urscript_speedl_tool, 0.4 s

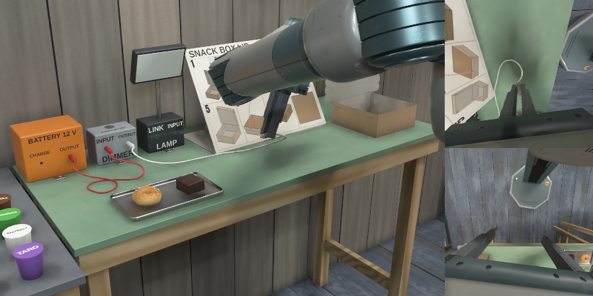R 406 189 1035, 0 100 0, -90 0 -43, 128. L 113 443 1244, -28 95 -15, 64 7 -77, 12. Base. Camera 522, -1 36 93, 100 2 0

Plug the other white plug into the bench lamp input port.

speedl(in_tool([0.000, 0.001, 0.000, 0.00, 0.00, 0.00]), a=5) # right
rq_move(0) # right
speedl(in_tool([-0.108, -0.043, 0.026, 0.31, 0.07, 0.63]), a=5) # left
rq_move(255) # left
set_base([0.000, 0.000, 0.000])
